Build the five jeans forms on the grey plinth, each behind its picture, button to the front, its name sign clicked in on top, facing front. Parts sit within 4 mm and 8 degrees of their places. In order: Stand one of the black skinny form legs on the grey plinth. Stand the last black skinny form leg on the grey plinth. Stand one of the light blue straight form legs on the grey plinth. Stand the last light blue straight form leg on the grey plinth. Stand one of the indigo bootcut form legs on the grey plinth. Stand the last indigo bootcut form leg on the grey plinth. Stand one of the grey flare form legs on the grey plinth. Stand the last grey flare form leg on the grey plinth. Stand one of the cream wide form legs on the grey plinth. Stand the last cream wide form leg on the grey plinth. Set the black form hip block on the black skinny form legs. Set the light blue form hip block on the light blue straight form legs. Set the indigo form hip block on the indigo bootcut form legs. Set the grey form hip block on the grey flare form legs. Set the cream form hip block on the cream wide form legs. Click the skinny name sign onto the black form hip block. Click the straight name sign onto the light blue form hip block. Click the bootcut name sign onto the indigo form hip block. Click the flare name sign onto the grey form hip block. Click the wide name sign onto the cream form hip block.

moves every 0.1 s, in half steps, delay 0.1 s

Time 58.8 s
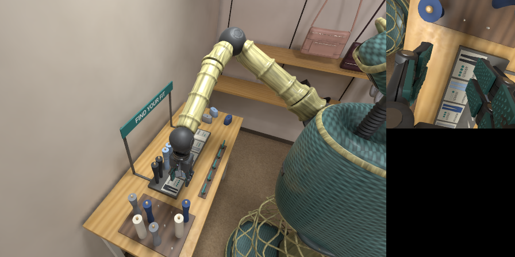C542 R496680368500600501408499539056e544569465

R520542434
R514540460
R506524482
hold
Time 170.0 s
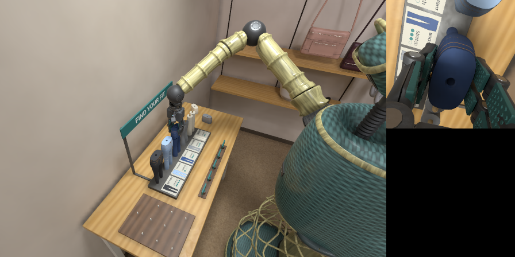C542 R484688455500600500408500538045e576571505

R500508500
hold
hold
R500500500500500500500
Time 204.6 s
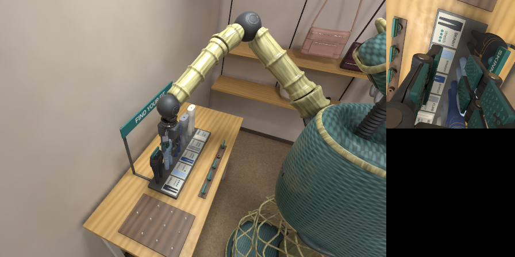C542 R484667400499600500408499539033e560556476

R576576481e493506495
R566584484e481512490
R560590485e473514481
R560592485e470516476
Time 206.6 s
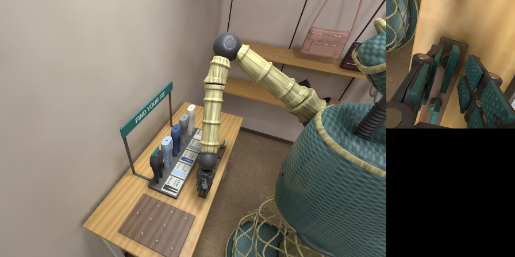C542 R524729389500600500408500539033e538572455

hold
R500498500500500500468
hold
hold
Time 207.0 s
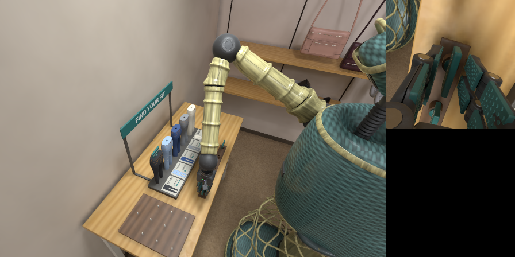C542 R524730389500600500408500539028e537572455

hold
hold
hold
R500474500
R498444500e529462522
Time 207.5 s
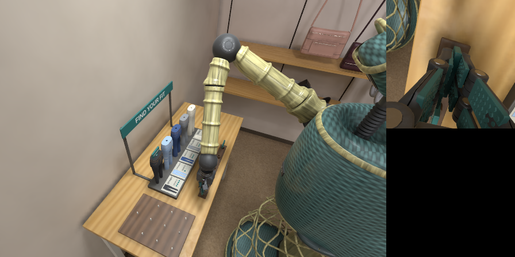C542 R524730389500600500408500539007e538571455

R490418508e546450541
R479406517e557448553
R464404530e561456565
R449412540e556472570
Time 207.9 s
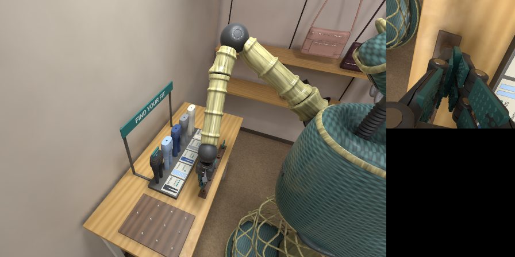C542 R521712392500600500408500539007e550560465

R440420546e551484567
R435422549e548490559
R435422551e544492554
R437422549e540492544
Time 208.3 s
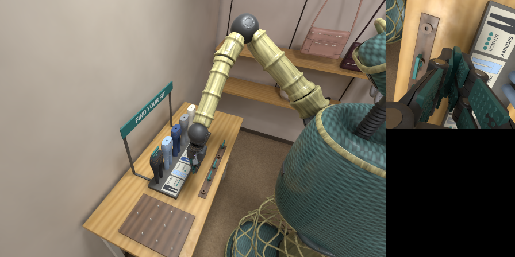C542 R508694402500600500408500539007e561558479

R439424548e536492535
R437426549e531494530
R431432552e522500526
R426442557e513506522
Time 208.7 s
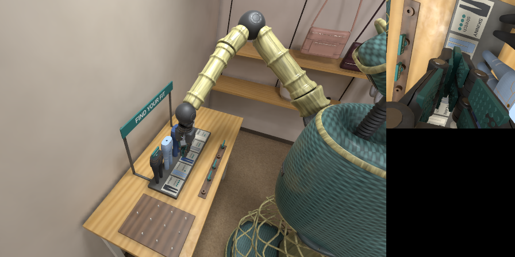C542 R496679412500600500408500539007e567557485

R421462562e500516518
R421482560e490524512
R433498551e485524507
R453504537e486520503
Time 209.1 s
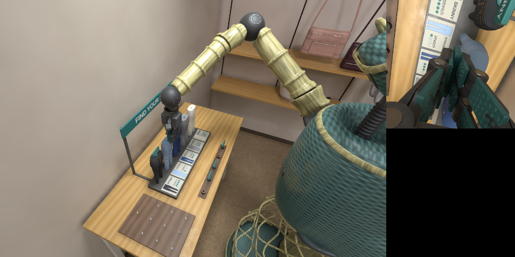C542 R478670427501600500408501539007e566562489

R477504517
hold
hold
hold
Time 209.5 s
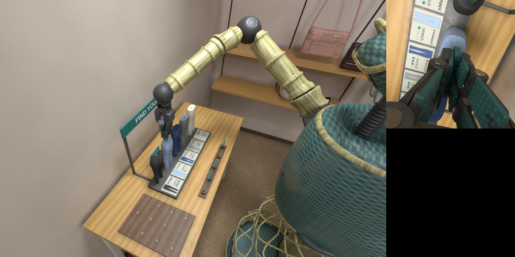C542 R474671430500600500408500539007e565563489

R498504498
R498508498
R500516498
R500524498
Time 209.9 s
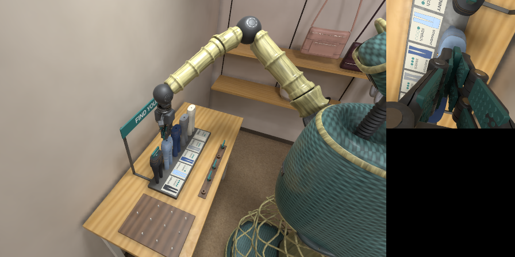C542 R473672430500600500408500539007e565563489

R500526500
R500524500
R502520500
R502518500
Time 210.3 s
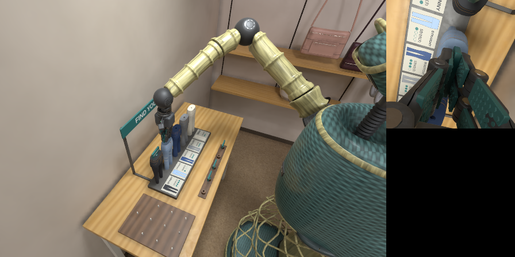C542 R473677430500600500408500539007e563565489

R500522500
R500526500
R500528500
R500526500
R500516500e497510507
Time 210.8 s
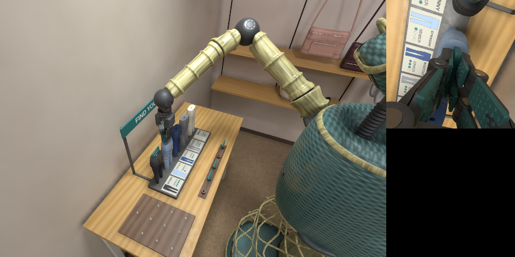C542 R473677430500600500408500539007e563565488

R500504500e501506506
R500502500
hold
hold
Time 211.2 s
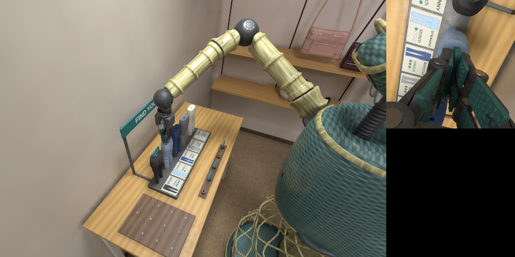C542 R473677430500600500408500539007e563566489

R502500500500500500525
hold
hold
R500500498
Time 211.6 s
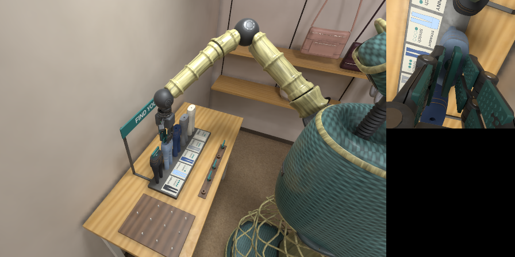C542 R473677430500600500408500539033e563565489

R500496498
R500474498
R502448502
R516432507e533472511
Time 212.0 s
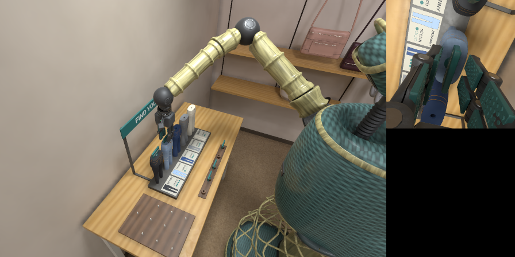C542 R473672430500600500408500539033e565563489

R532434516e546472523
R559456528e561474538
R583482541e574482549
R597500549e582490556
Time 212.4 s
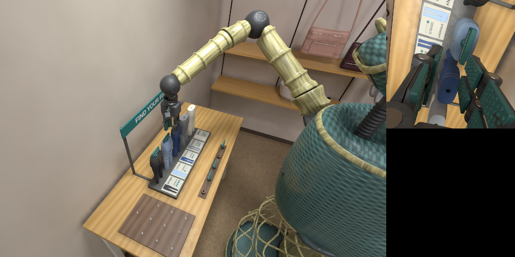C542 R485662436500600500408500539033e578557496

R599510550e584496557
R597520549e582502556
R594530547e577510555
R592542546e571518552
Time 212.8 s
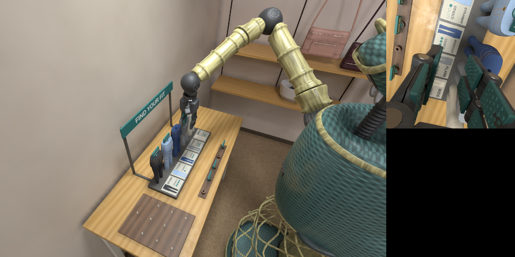C542 R504665445499600500408499539033e592557505

R587554544e562524548
R580566540e553530544
R574572537e543534540
R569578534e536536535
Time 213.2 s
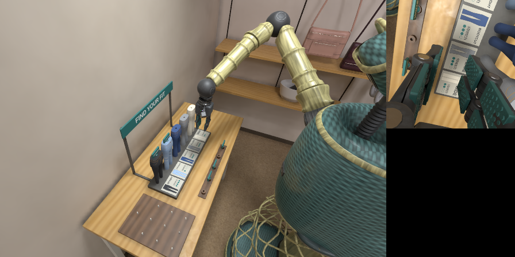C542 R522678454500600500408500539033e607562516

R566580533e534538536
R567582535e532542534
R567582535e533542532
R566582533e533544532
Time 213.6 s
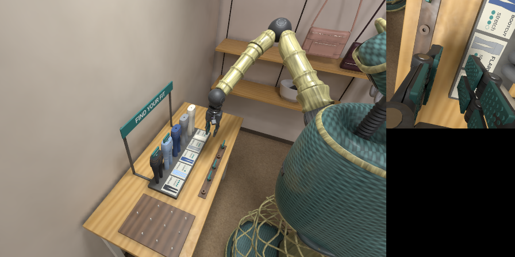C542 R539698462500600500408500539033e617573526

R566580531e535548531
R566578533e540550532
R566574533
R555558527
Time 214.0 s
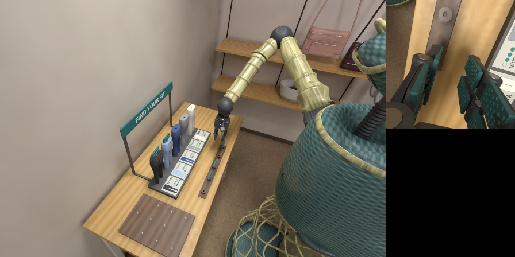C542 R553715469500600500408500539033e626584532

R539540518
R520520508
hold
R500498500
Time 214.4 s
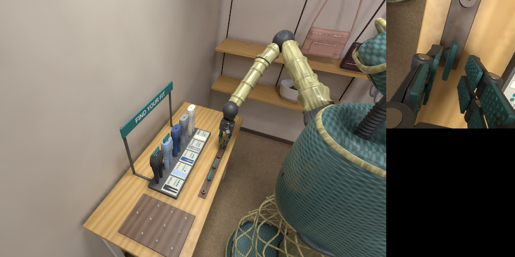C542 R559720472500600500408500539033e629588534

hold
hold
hold
R500520498e488514503
R502542500e476524503
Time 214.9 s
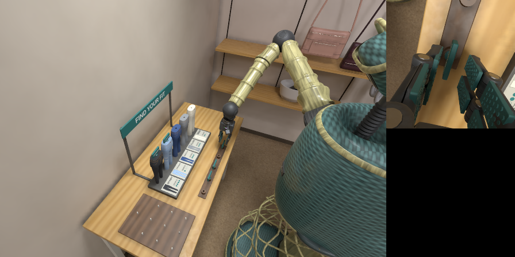C542 R559722472500600500408500539033e628588534

R502548500e472524504
R500540500e476520503
R500522498
hold
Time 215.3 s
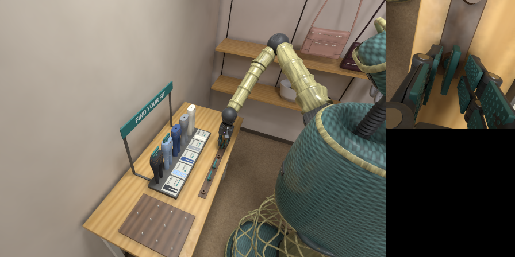C542 R559730472500600500408500539033e624592535

R500498498
R500500500500500500468
R500500500
hold
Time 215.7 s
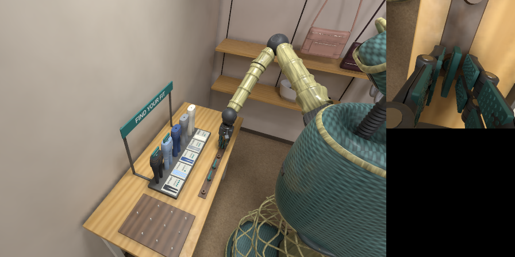C542 R559730472500600500408500539016e623593535

hold
hold
hold
R500474498
R498444498
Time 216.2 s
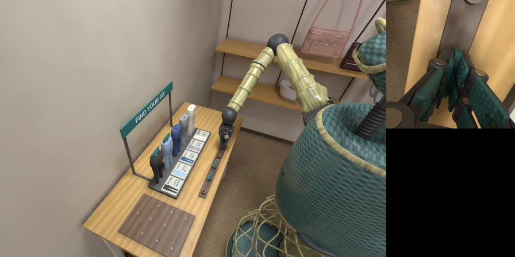C542 R559730472500600500408500539007e623593535

R487418495e538462494
R473408489e526458488
R450410486e493450479
R431418482e468446474
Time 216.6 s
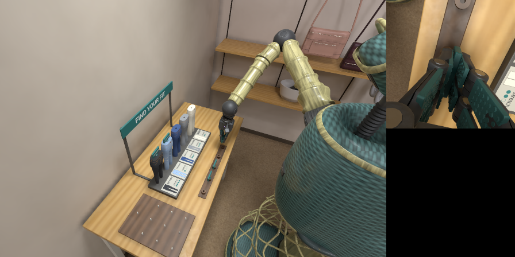C542 R556715471500600500408500539007e630585533

R420426481e452450469
R418428479e450454468
R420430479e452460469
R418430479e454464469
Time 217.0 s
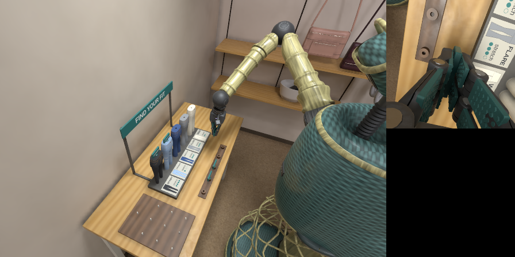C542 R538696467501600500408500539007e618572525

R418432479e454466469
R418432479e454468467
R418432479e454470465
R415436477e452474465
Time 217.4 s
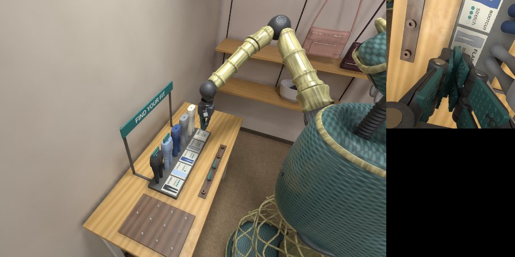C542 R520681463501600500408501539007e608565518

R411446476e443480463
R403460476e432486460
R400478475e423496457
R400492475e424504459
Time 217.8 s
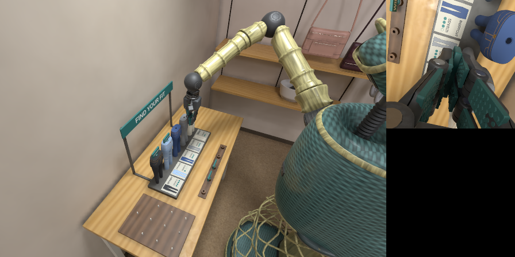C542 R503671459501600500408501539007e597562512

R420504481e436510467
R444508488
R472504494
hold
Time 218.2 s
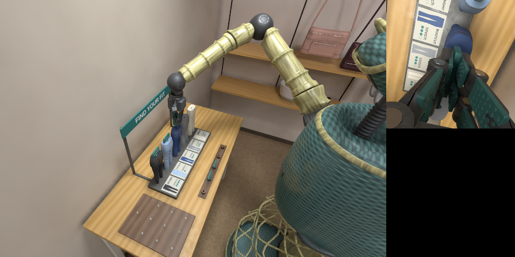C542 R485671455501600500408501539007e583563504

hold
hold
R500504500
R500510500
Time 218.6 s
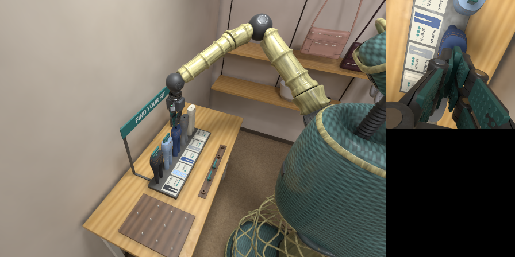C542 R484671455500600500408500539007e582564504

R500520500
R500526500
R500528500
R500524500
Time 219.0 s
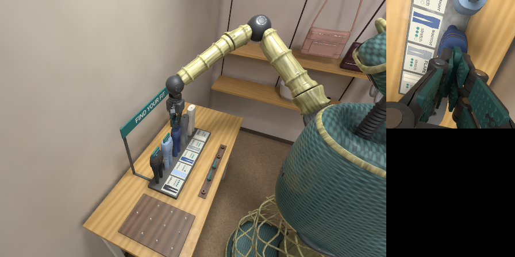C542 R484676455500600500408500539007e580565504

R500520500
R502520500e495512505
R500524500
R500530500
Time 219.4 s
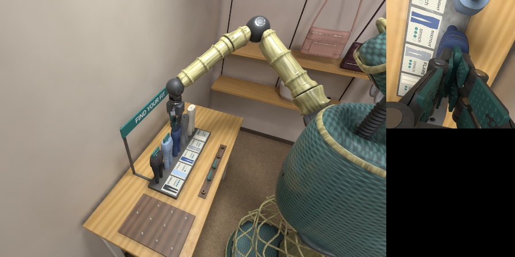C542 R484678455500600500408500539007e579566504

hold
hold
R500518502
R500506502
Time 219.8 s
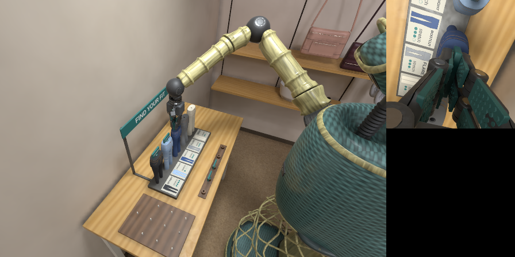C542 R484678455500600500408500539007e579566504

R500504500
R502504500
hold
hold
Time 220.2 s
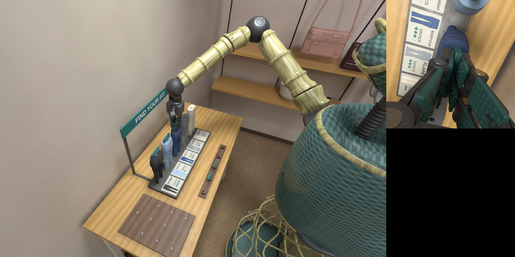C542 R484678455500600500408500539007e580566504

R500500500500500500500
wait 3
R500500498500500500525
hold
hold
